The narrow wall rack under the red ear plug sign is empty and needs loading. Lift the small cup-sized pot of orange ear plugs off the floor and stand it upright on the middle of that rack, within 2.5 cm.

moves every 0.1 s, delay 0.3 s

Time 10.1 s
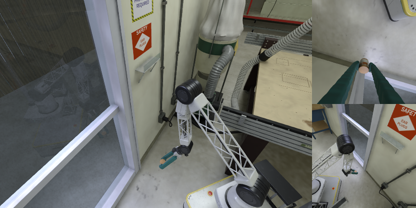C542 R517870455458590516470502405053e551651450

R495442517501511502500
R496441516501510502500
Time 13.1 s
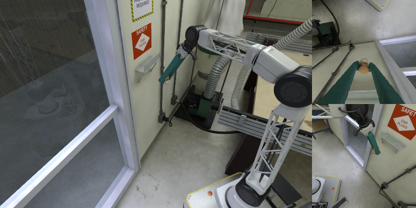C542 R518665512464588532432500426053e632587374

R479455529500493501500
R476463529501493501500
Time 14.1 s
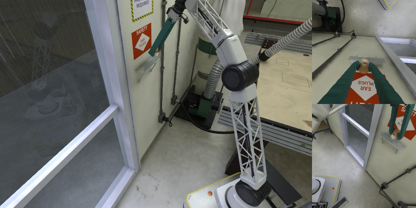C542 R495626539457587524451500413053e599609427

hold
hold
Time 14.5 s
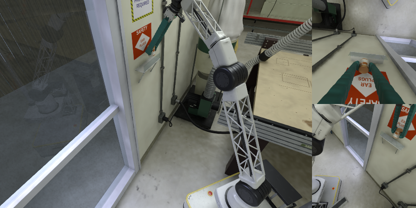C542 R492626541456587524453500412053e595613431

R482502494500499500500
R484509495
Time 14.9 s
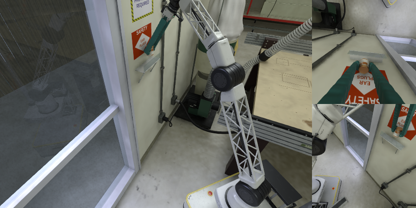C542 R488626540456587524452501412053e593614432

R501522499
R502522499
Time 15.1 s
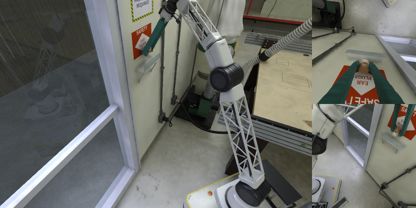C542 R485630539456587523453500412053e592614430

R501518500
R501513500
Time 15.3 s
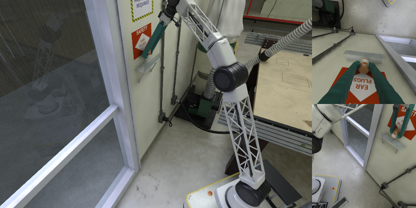C542 R485633539456587523454500411053e594612428

R501507499
hold
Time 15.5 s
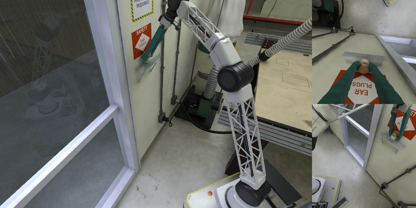C542 R485639539455586523453500411053e599607422

R500499500
hold
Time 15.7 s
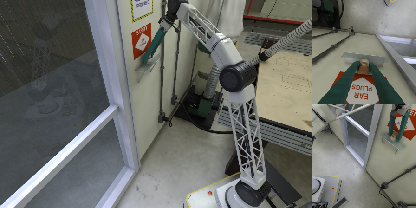C542 R485641539456586523453500412053e600606421

hold
R500500499
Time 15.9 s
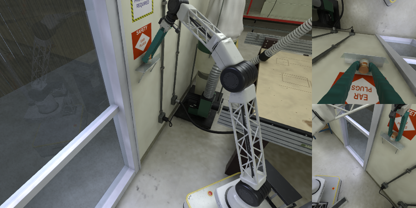C542 R485641539456586524453500412053e600606421

R500502499
R500504500
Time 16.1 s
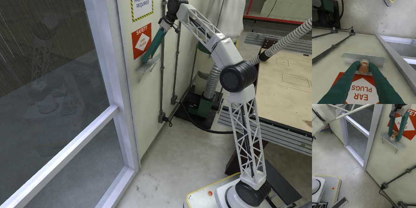C542 R485641539456587523453500412053e599607421

R500504500
R500505500
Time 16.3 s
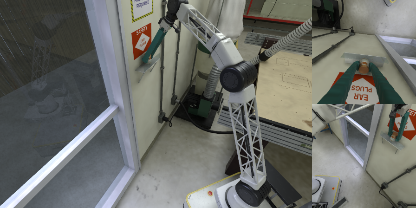C542 R485641539456587523453500412053e599607421

R501504499
R500499500
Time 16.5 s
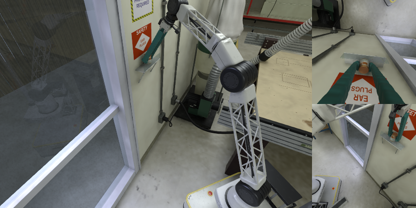C542 R485642539456586523453500412053e600606420

hold
R500500500
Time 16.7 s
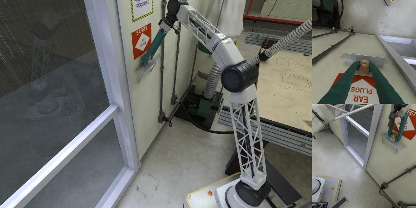C542 R485643539455586524453500412053e600606420

hold
hold
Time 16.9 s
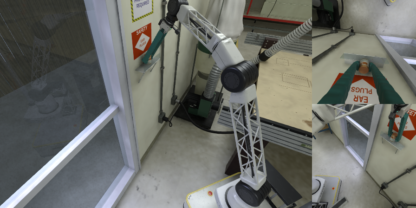C542 R485642539456586524453500412053e600606420

hold
R500500499500500500519
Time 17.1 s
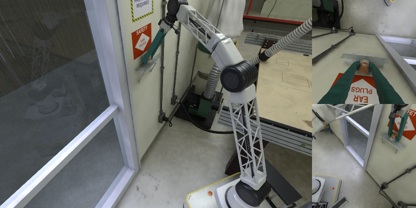C542 R485643539456586524453500412053e600606420

hold
hold
hold
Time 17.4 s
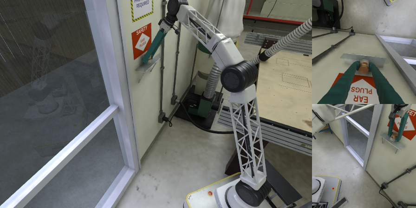C542 R485643539456586524453500412053e600606420

hold
hold
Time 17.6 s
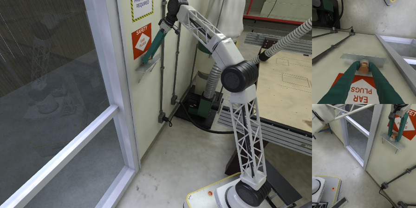C542 R485643539455586524453500412053e600606420

hold
hold
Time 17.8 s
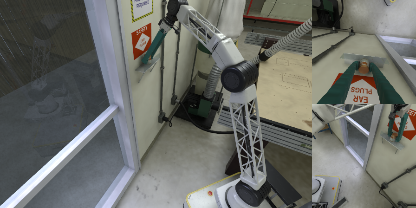C542 R485643539456586523453500412069e600606420

R501498500500500500512
R502490499
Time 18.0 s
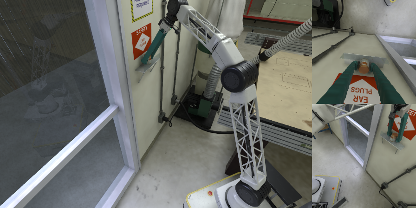C542 R485643539456586524453500412072e600606420

R504479498500500500522
R508469496
R514462493
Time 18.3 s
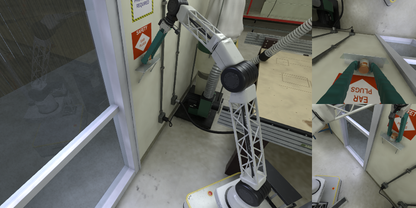C542 R485642539456586524453500412072e600606420

R521458489
R527460485
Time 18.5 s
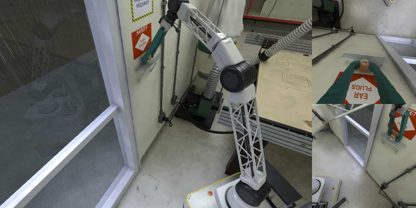C542 R486638538456586524453500412073e599607421

R534467482
R539473479
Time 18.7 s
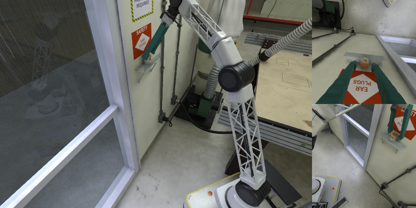C542 R490628537456586524453500412092e598609424

R538481480
R530489483
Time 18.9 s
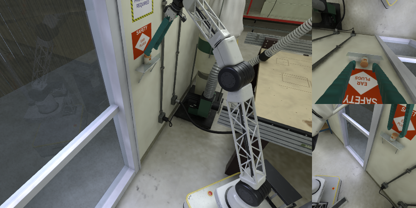C542 R494622534455586524453500412094e599608424

R517496490
hold
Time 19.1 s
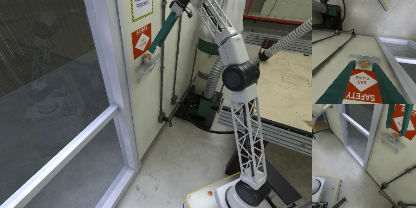C542 R502616530455586524453500412094e604605421

hold
R500500500
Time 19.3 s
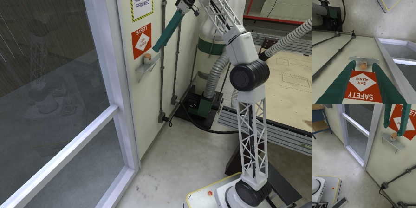C542 R510613526455586524453500412094e611600414

hold
hold
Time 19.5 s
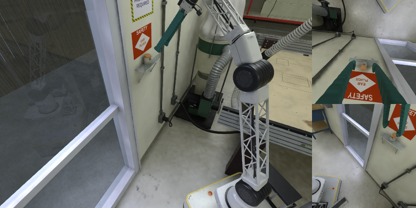C542 R510613525455586524453500412094e611600414

hold
hold
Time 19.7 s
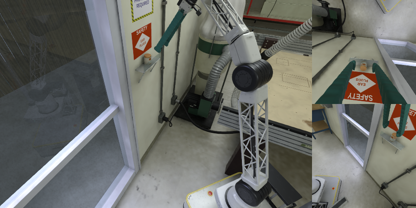C542 R510613525455586524453500412094e611601414

hold
hold
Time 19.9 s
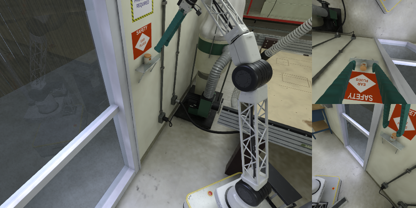C542 R510613525456586523453500412094e611601414

hold
hold
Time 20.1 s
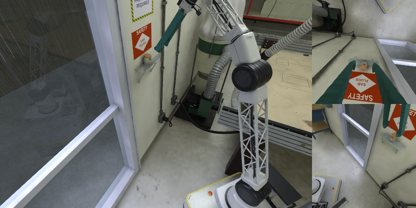C542 R510613525456586523453500412094e611601414

hold
hold
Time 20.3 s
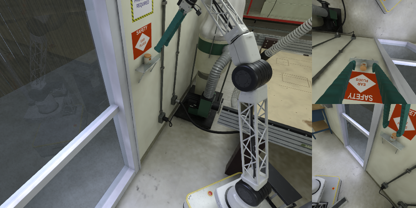C542 R510613525456586523453500412094e611601414

hold
hold
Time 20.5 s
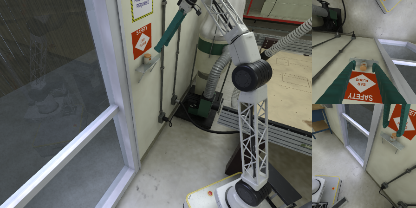C542 R510613525456586523453500412094e611601415

done
